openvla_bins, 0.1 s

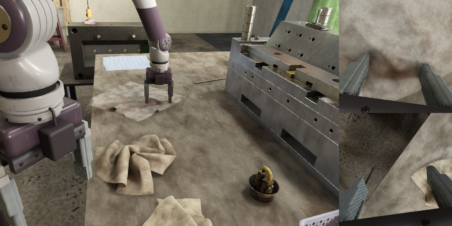R -159 105 348, -4 88 47, 52 -38 76, 94. L -44 -54 1006, -4 88 47, 99 -1 10, 80. Camera 1198, 4 -88 -47

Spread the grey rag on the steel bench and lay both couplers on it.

128 128 128 128 128 128 255 141 128 127 128 130 129 216
